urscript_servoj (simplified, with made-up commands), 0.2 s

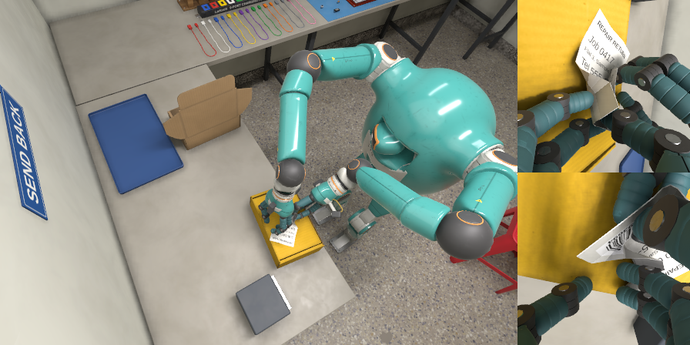R joints 126 34 -104 73 110 -59 -45, 601 22 92, 22 14 -96, -29 95 8, 20, tips 0 -19 145, 12 19 147, -12 18 147. L joints 127 45 -108 124 -139 73 119, 532 29 111, 79 -8 -61, 61 -6 79, 0, tips 0 3 144, 12 -17 145, -12 -2 146. Torso joints 435. Base. Camera 817 239 956, -27 -40 -88, -87 49 5
right: servoj([2.1927, 0.5860, -1.8172, 1.2725, 1.9156, -1.0286, -0.7929])
right: rq_move(214)
right: set_thumb([0.000, -0.019, 0.145])
right: set_index([0.012, 0.019, 0.147])
right: set_middle([-0.012, 0.018, 0.147])
left: servoj([2.2164, 0.7849, -1.8842, 2.1719, -2.4303, 1.2771, 2.0711])
left: rq_move(255)
left: set_thumb([0.000, 0.003, 0.144])
left: set_index([0.012, -0.017, 0.145])
left: set_middle([-0.012, -0.002, 0.146])
set_torso([0.435])
set_base([0.000, 0.000, 0.0000])

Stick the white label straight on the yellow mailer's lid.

right: servoj([2.1847, 0.5795, -1.8218, 1.2721, 1.9134, -1.0213, -0.7894])
right: rq_move(204)
right: set_thumb([0.000, -0.020, 0.145])
right: set_index([0.012, 0.027, 0.148])
left: servoj([2.2173, 0.7893, -1.8836, 2.1737, -2.4367, 1.2742, 2.0710])
left: set_thumb([0.000, 0.001, 0.142])
left: set_index([0.012, -0.014, 0.144])
left: set_middle([-0.012, 0.001, 0.144])
set_base([0.000, 0.000, 0.0002])
